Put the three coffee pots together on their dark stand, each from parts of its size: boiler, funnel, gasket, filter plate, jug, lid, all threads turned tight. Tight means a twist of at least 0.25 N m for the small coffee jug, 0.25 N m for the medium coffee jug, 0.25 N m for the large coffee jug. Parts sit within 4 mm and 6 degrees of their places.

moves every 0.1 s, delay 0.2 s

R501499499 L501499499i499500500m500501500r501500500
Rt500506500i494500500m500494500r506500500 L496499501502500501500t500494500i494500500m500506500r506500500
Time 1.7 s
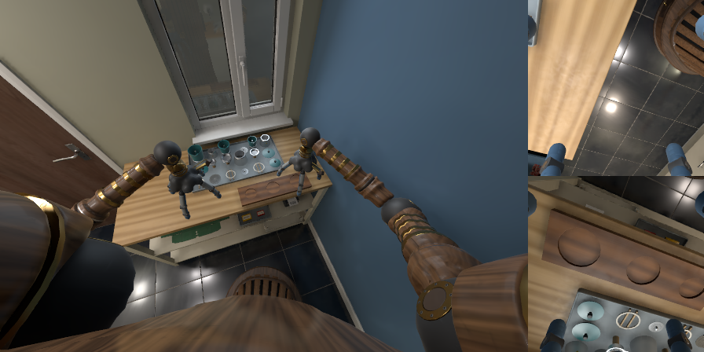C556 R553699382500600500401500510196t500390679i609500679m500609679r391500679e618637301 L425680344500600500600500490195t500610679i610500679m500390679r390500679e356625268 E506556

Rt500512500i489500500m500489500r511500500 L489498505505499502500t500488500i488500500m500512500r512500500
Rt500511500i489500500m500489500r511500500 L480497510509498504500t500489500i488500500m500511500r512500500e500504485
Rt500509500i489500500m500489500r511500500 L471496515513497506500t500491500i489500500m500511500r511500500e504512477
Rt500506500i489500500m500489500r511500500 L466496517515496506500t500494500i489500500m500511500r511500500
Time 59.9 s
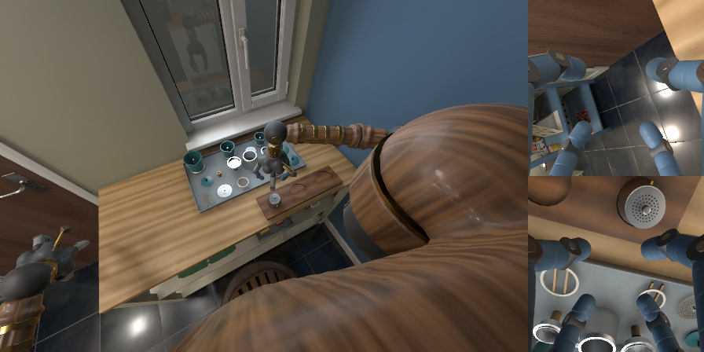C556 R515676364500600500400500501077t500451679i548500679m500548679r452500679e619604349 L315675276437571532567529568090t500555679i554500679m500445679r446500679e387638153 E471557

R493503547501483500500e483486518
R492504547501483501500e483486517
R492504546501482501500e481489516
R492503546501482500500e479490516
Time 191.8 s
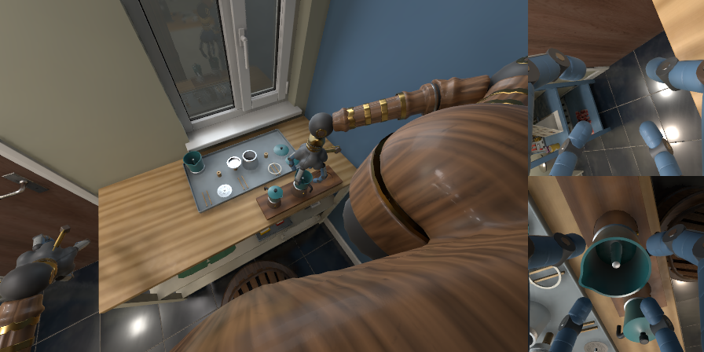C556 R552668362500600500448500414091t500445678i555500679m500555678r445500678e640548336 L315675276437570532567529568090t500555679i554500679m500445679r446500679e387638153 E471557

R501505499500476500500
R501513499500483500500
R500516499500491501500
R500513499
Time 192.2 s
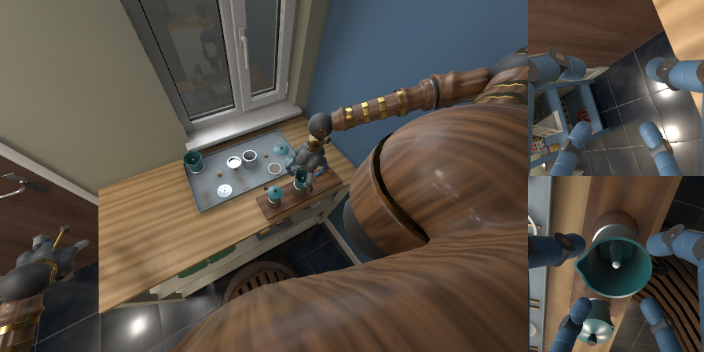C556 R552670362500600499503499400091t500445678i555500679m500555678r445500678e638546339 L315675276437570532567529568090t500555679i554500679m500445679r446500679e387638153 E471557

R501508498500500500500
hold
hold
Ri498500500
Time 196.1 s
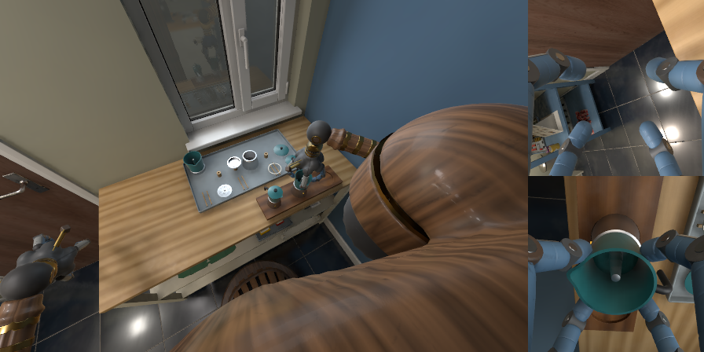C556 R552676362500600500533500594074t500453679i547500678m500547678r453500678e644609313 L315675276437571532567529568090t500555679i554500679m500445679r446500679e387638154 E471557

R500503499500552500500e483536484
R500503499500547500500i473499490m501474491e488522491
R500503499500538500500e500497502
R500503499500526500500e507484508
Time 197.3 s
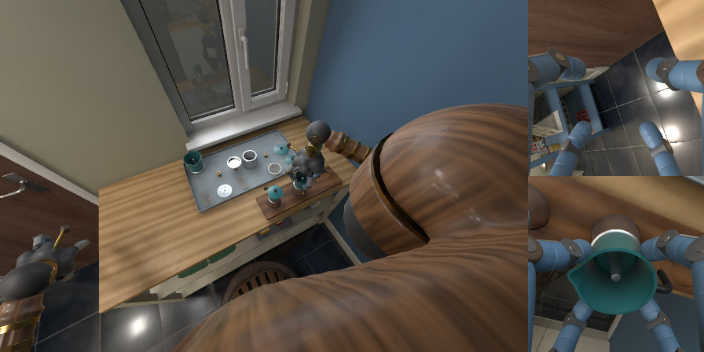C556 R552676362501600500600499504076t500453679i547500679m500548678r452500679e641617310 L315675276437570532567529568090t500555679i554500679m500445679r446500679e387638154 E471557

R501498499t500498499i502500499m500502499r499500499
R501491499t500495500i505500500m500504500r496500500e504485508
R500484499500499500500t500495500i506500500m500506500r494500500e508472514
R500483499500494500500m500504500e506474513
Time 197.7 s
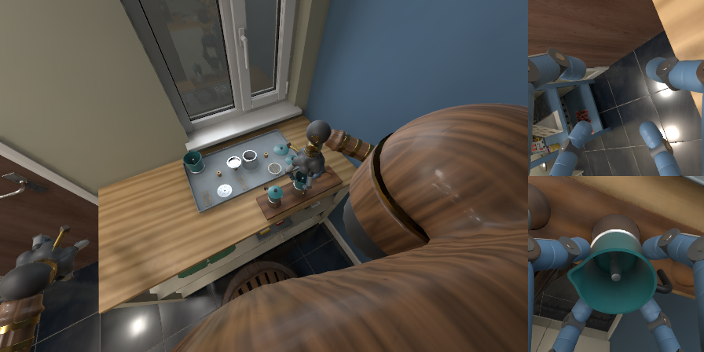C556 R552675362500600500600500504080t500450679i550501679m500550679r450500679e642615310 L315675276437571532567529568090t500555679i554500679m500445679r446500679e387638153 E471557

R500487500499488500500e505483509
R500492500499480500500e503485509
R500497499500472500500e505483507
R501500499500462501500
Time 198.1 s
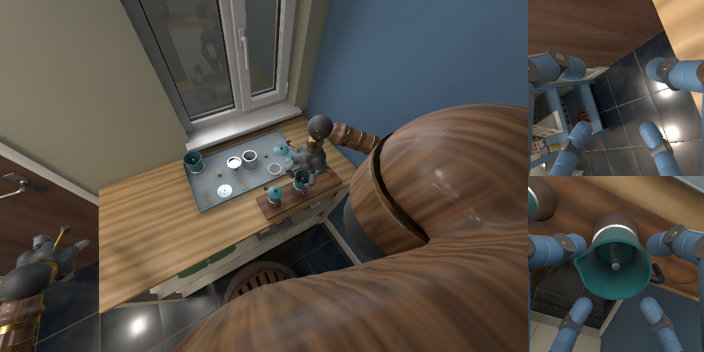C556 R552669362501600500599499514090t500445679i555501679m500555679r445500679e645605316 L315675276437570532567529568090t500555679i554500679m500445679r446500679e387638153 E471557

R501500499500454501500
R501499499500451500500e504471511
R500499499500450500500
R500499499500451500500
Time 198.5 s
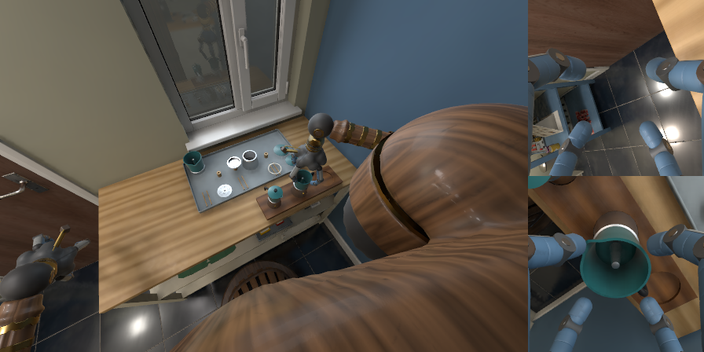C556 R552668362500600500570500572090t500445679i555501679m500555679r445500679e647593320 L315675276437570532567529568090t500555679i554500679m500445679r446500679e387638153 E471557

R501499499500452500500e501473510
R501499499500452500500
R500500499500452501500
R500499499500452501500e498475509
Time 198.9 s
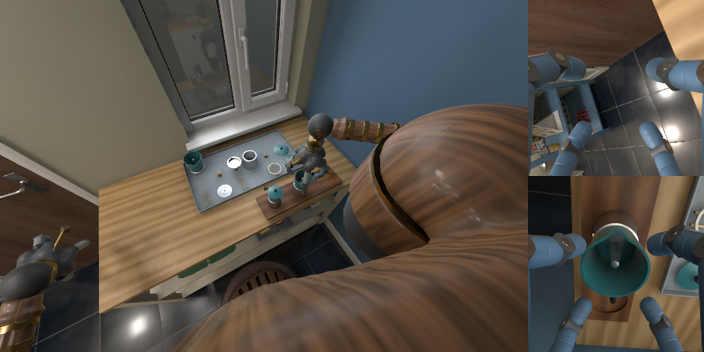C556 R552669362501600501501499600090t500445679i555501679m500555679r445500679e648581325 L315675276437570532567529568090t500555679i554500679m500445679r446500679e387638153 E471557

R501499499500452500500
R500499499500452500500
R500499499500453500500
R500499499500453500500
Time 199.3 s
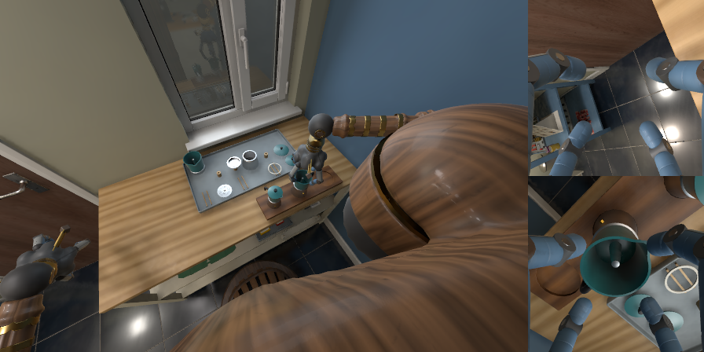C556 R552668362500600501440500580090t500445679i555501679m500555679r445500679e647572327 L315675276437570532567529568090t500555679i554500679m500445679r446500679e387638153 E471557

R501499499500452500500e494478510
R500500499500452500500
R500500499500452500500
R501499499500452500500e492479509
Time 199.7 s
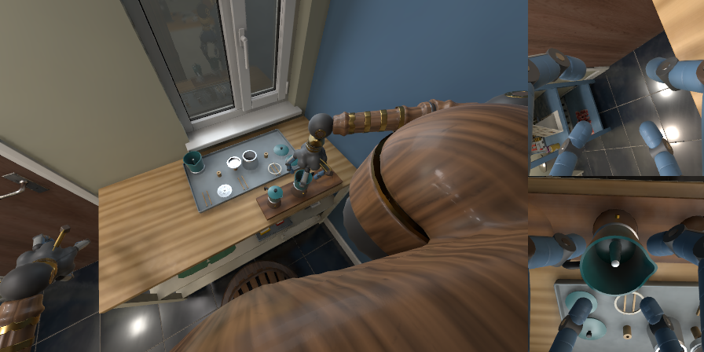C556 R552668362500600500400500509090t500445679i555501679m500555679r445500679e645561332 L315675276437570532567529568090t500555679i554500679m500445679r446500679e387638153 E471557

R501499499500452500500
R500499499500452500500
R500499499500453500500e492481508
R500499499500453500500
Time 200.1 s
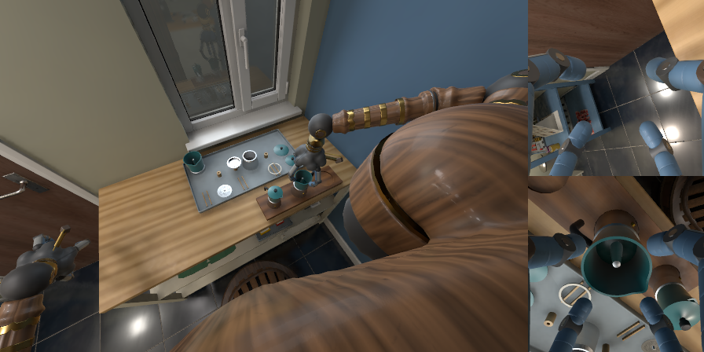C556 R552669362500600500415500447090t500445679i555501679m500555679r445500679e642554335 L315675276437570532567529568090t500555679i554500679m500445679r446500679e387638153 E471557

R501499499500455500500
R501499499500462500500e498495502
R500502499500470501500
R500509499500479500500
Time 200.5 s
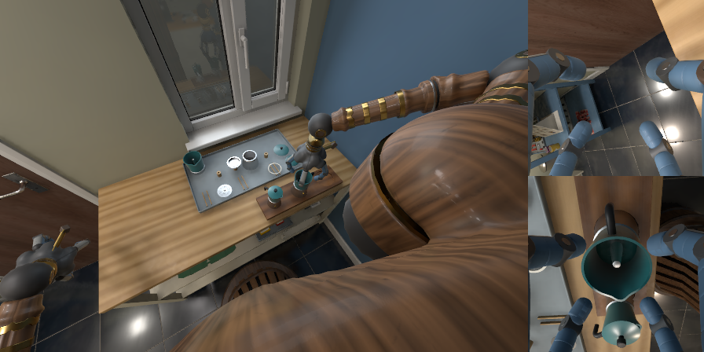C556 R552668362500600500472500404090t500445679i555501679m500555679r445500679e639546338 L315675276437570532567529568090t500555679i554500679m500445679r446500679e387638153 E471557

R501515499500486500500
R501515499
R500511499
R500505499
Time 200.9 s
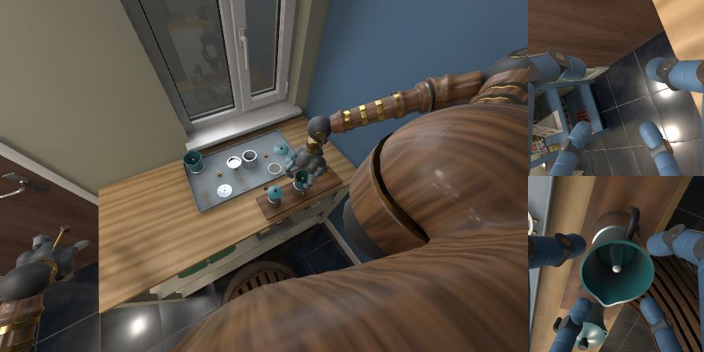C556 R552673362500600499508499400090t500445679i555501679m500555679r445500679e638549339 L315675276437571532567529568090t500555679i554500679m500445679r446500679e387638153 E471557

hold
hold
Rt500503500i496499500m500497500r504500500
Rt500504500i495499500m500496500r505500500
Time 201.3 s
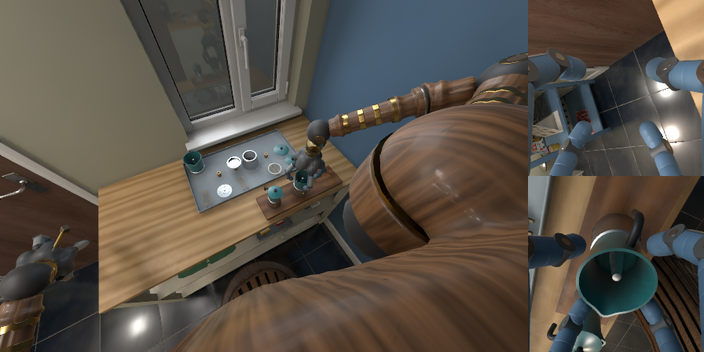C556 R552675362500600499508499400090t500445679i555501679m500555679r445500679e638550340 L315675276437570532567529568090t500555679i554500679m500445679r446500679e387638153 E471557

Rt500504500i495500500m500496500
Rt500504500i495500500m500496500r505500500
Rt500504500i495500500m500496500r504500500
Rt500504500i499500500m500496500r504500500
Rt500501500i498500499m500499500r501500500
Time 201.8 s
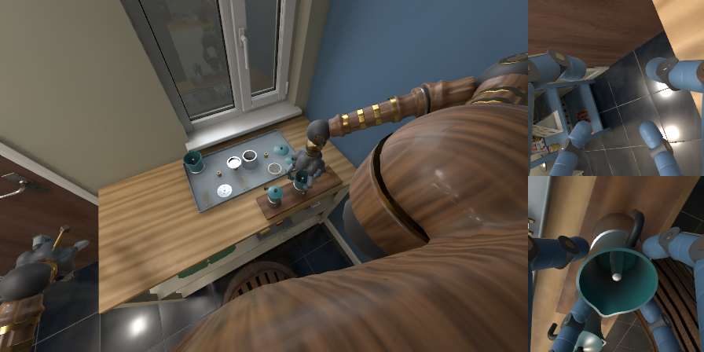C556 R552675362500600499508499400080t500451678i550500679m500550679r450500679e638550340 L315675276437570532567529568090t500555679i554500679m500445679r446500679e387638153 E471557

Rt500510497i482500494m500484495r516500495
Rt500520492i468500487m500470488r530500488
Rt500526489i461500482m500462483r537500483
R500500499
R500503498i463500483
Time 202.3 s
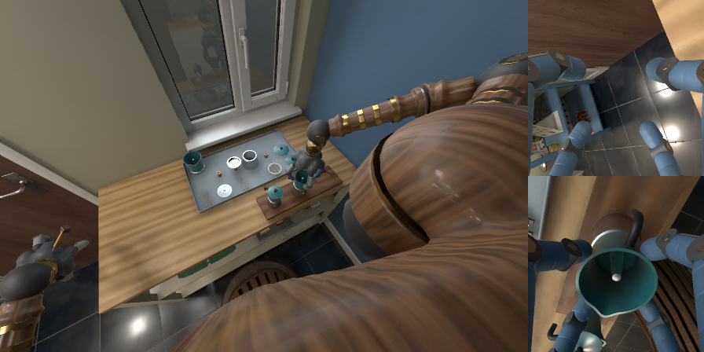C556 R552675362500600499508500400075t500453678i548500678m500548678r453500678e638550340 L315675276437570532567529568090t500555679i554500679m500445679r446500679e387638153 E471557

R500505498500503500500
R500506499500513500500i463501484
R501506499500525500500
R501506499500537500500
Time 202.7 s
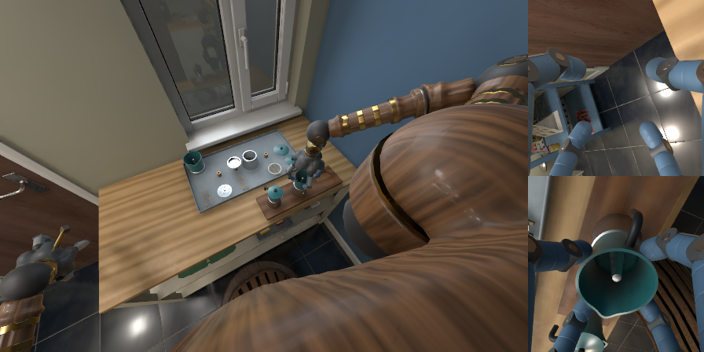C556 R552676362500600500499500400074t500454678i548499678m501547678r454501677e639552340 L315675276437570532567529568090t500555679i554500679m500445679r446500679e387638154 E471557

R501507499500546500500
R501507499500549500500
R501508498500549501500e507530489
R500508498500549501500
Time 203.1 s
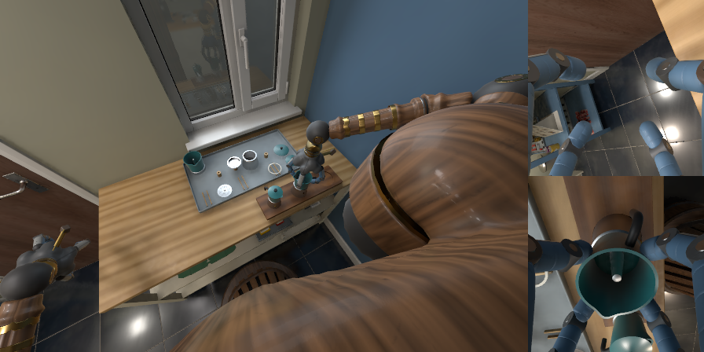C556 R552676363500600500447500415074t500454678i548499678m501547677r454501677e642559337 L315675276437571532567529568090t500555679i554500679m500445679r446500679e387638154 E471557

R500508499500549500500
R500509499500549500500
R500509499500549501500
R500510499500549501500
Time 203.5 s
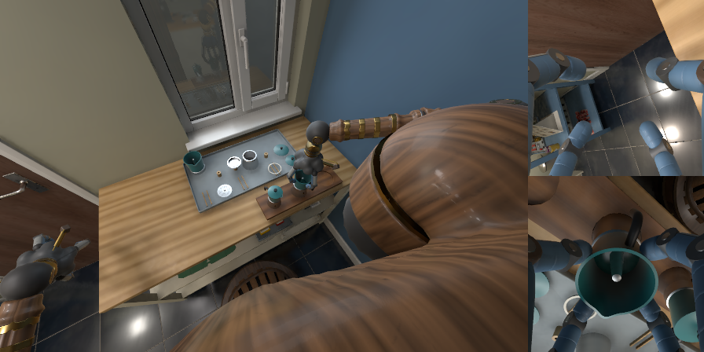C556 R552676363500600500404501474074t500454678i548499678m501547677r454501677e645570332 L315675276437571532567529568090t500555679i554500679m500445679r446500679e387638154 E471557

R500510499500549500500e502534487
R500510499500549500500e501534486
R500511499500549501500e500535484
R500511499500549501500
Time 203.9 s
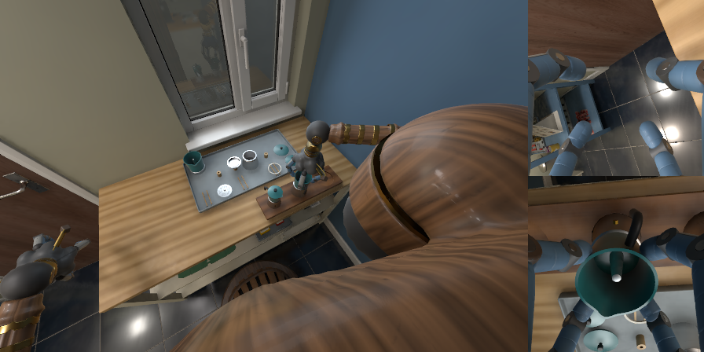C556 R552676363501600500416500554074t500453678i547499678m501547677r454500677e647586325 L315675276437570532567529568090t500555679i554500679m500445679r446500679e387638154 E471557

R500511499500549500500
R500512499500549500500
R499512499500549500500
R500513499500549500500
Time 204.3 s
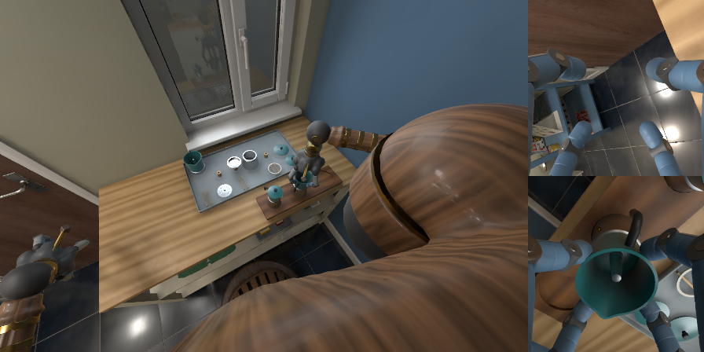C556 R552676363500600500475500597074t500454677i547499678m501547677r454501677e646600318 L315675276437570532567529568090t500555679i554500679m500445679r446500679e387638154 E471557

R500513500500546500500e491531486
R500513500500538500500e497509496
R500514500500531500500e502490506
R500514500500530500500e500495504
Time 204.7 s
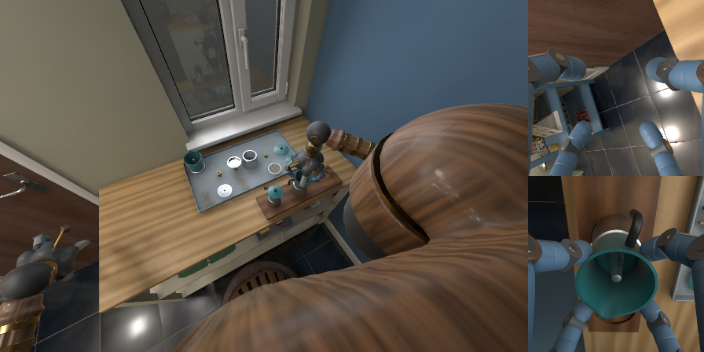C556 R552676363500600500535500594074t500454677i547499678m501547677r454501677e644610314 L315675276437570532567529568090t500555679i554500679m500445679r446500679e387639155 E471557

R500514500500532500500e500498502
R500515500500532500500e499502500
R501515500499532500500e497508498
R501515500499532500500e499504499
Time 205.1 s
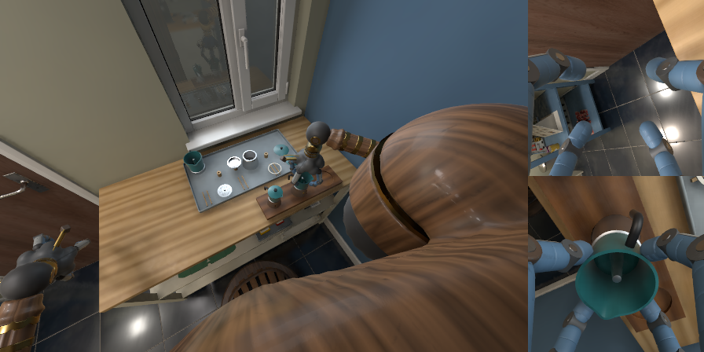C556 R552677363500600501574499567074t500454677i547500677m501548677r454501677e645606316 L315675276437570532567529568090t500555679i554500679m500445679r446500679e387639155 E471557

R501515500500533500500e496509497
R501515501500533500500e494521491
R501515501499529500500e493524490
R502515501499517500500
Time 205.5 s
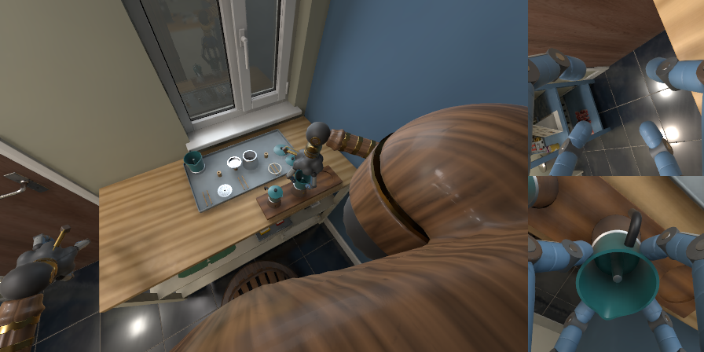C556 R552677363500600501597500526073t500454677i548498677m503547677r455503676e645607316 L315675276437570532567529568090t500555679i554500679m500445679r446500679e387638155 E471557

R502515501499507500500
hold
hold
R502511501499502500500t500516494i474503491m496476492r522497492
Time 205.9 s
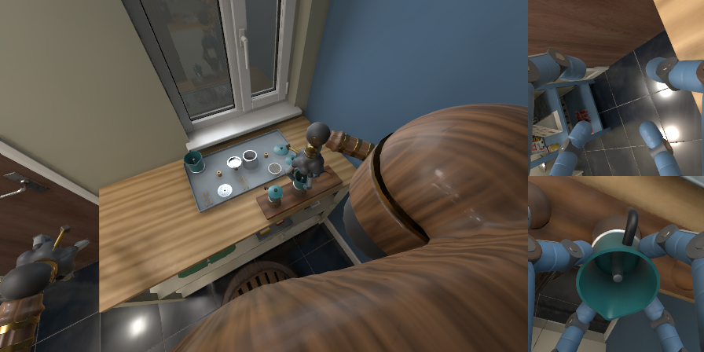C556 R552677363500600501600500507073t500454677i548496677m506547677r456504676e644611313 L315675276437570532567529568090t500555679i554500679m500445679r446500679e387638155 E471557

R502507501499501500500t500504499i493501499m499494499r506499499
R502504502498501500500t500499500i500500501m500500501r500500501
R502501501t500499500i501500500m500501500r499500500
Rt500499500i501500500m500501500r499500500
R501501500t500498500i502500500m500502500r499500500
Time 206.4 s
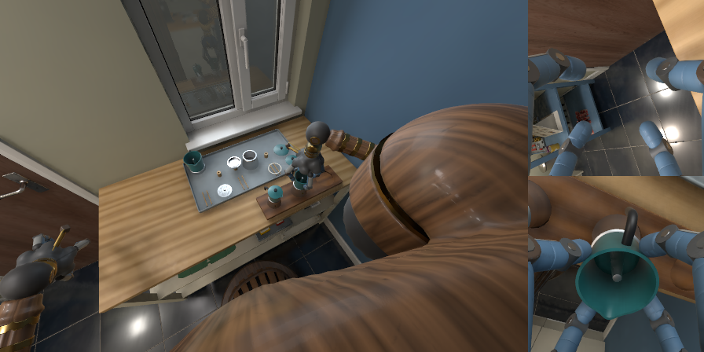C556 R552676362501600500600500508077t500452678i550496678m506549678r453504677e643611313 L315675276437571532567529568090t500555679i554500679m500445679r446500679e387638154 E471557

R501500499500500500500t500497500i504500500m500504500r497500500
Rt500497500i503500500m500503500
Rr499500499
Ri501501500m499501500r498499500
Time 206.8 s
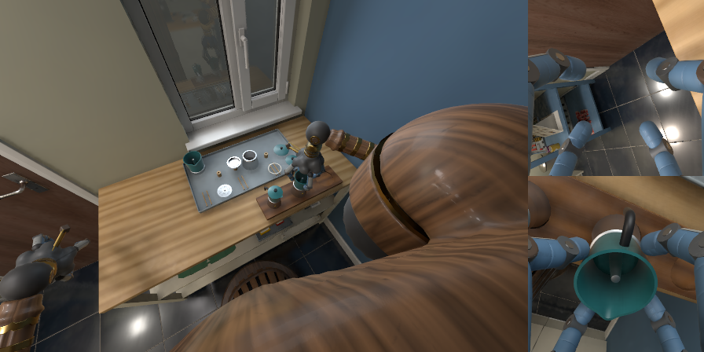C556 R552676362500600499600500507082t500449678i552496678m506551677r450504677e643611313 L315674276437570532567529568090t500555679i554500679m500445679r446500679e387638154 E471557

Rt500498501i502503501m497502501r497498502
Rt500497501m496503501r496497502
Rt500497501i502503500m496503501r496497501
Ri501502500r498498501
hold
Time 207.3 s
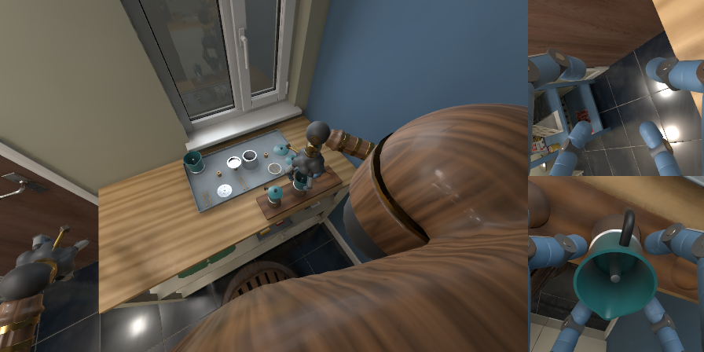C556 R552677362500600499600500507089t500446679i555499679m502555678r446501678e643611313 L315675276437570532567529568090t500555679i554500679m500445679r446500679e387638153 E471557

Rt500499500r499499500
hold
R501500499
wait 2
R500491499
R500482499
R501479499500497500500
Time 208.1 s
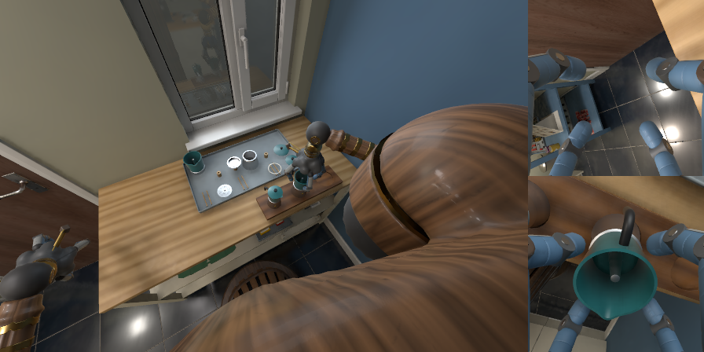C556 R552676362500600499600500507092t500444679i555500679m501555678r445500678e643611313 L315675276437570532567529568090t500555679i554500679m500445679r446500679e387638153 E471557

R500481499500493500500
R500488499500487500500e504486507
R500496499500481500500e504484507
R500500499500473500500e504482508
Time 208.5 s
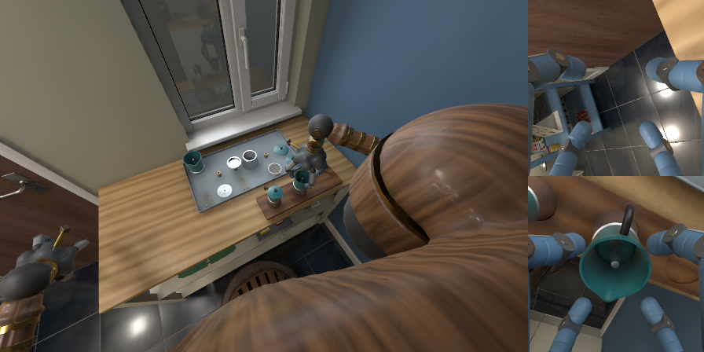C556 R552668362500600500599500515092t500444679i555500679m501555678r445500678e645606315 L315675276437570532567529568090t500555679i554500679m500445679r446500679e387638153 E471557

R501500499500465500500
R501499499500462501500
R500499499500464501500
R500500499500470500500e502482508
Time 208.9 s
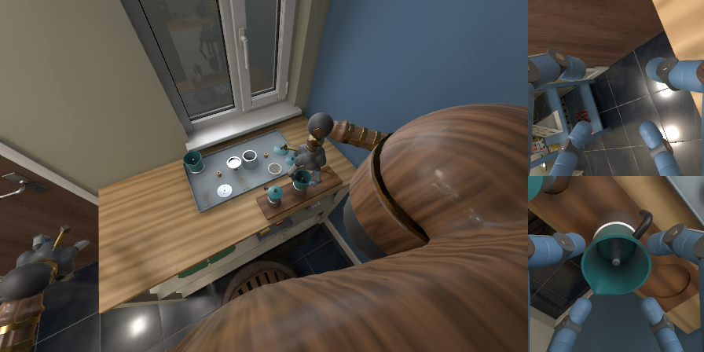C556 R552668362501600500582499557092t500444679i555500679m501555678r445500678e647597318 L315675276437570532567529568090t500555679i554500679m500445679r446500679e387638153 E471557

R500500499500477500500
R501499500500488500500
hold
R501500499500500500500
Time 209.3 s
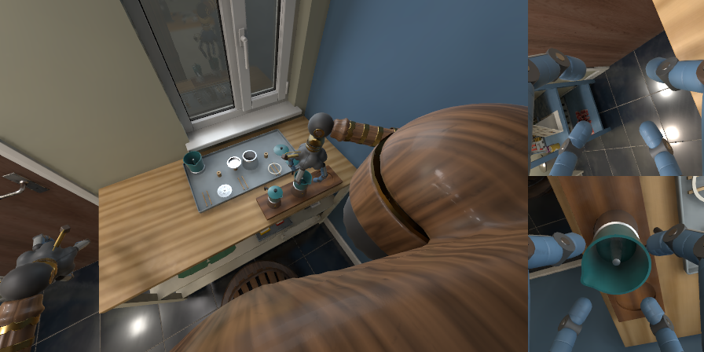C556 R552668362500600500552500586092t500444679i555500679m501555678r445500678e647592320 L315675276437570532567529568090t500555679i554500679m500445679r446500679e387638153 E471557

hold
R500498499t500503500i497500500m499498500r502500500
R500489500t500508500i492500500m499492500r508500500
R500481503t500512500i488500500m500489500r511500500
R500481507500497500500t500512500i488500500m500489500r511500500
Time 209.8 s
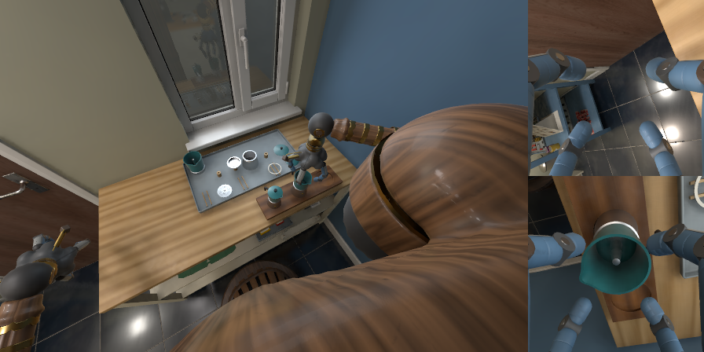C556 R552667362500600500551500586089t500446679i554500679m500555678r445500678e647591321 L315675276437570532567529568090t500555679i554500679m500445679r446500679e387638153 E471557

R499487510500493500500t500512500i488500500m500489500r511500500
R499494514500489500500t500512500i488500500m500489500r511500500
R499498518500485500500t500512500i488500500m500489500r511500500e495490513
R499502520500482500500t500512500i488500500m500488500r512500500e494490514
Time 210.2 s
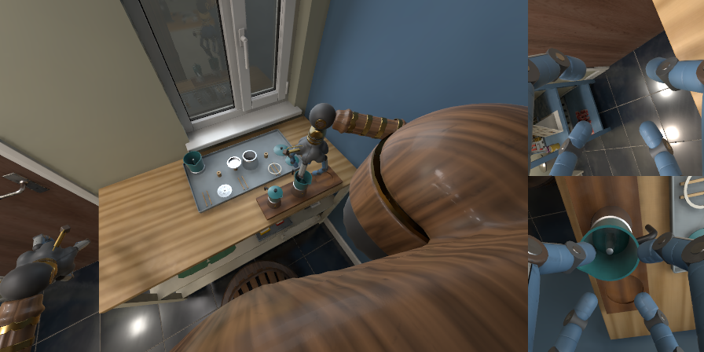C556 R552661365501600500546500589064t500459679i542500679m500543679r457500679e647587323 L315675276437570532567529568090t500555679i554500679m500445679r446500679e387638154 E471557

R499505523500482500500t500505500i494500500m500489500r512500500e493493514
R498506524501482501500t500504500i494500500m500495500r505500500e492496513
R499506525501482501500t500502500m500495500r505500500
R499506525501482500500t500505499i494500498m500496498r504500498
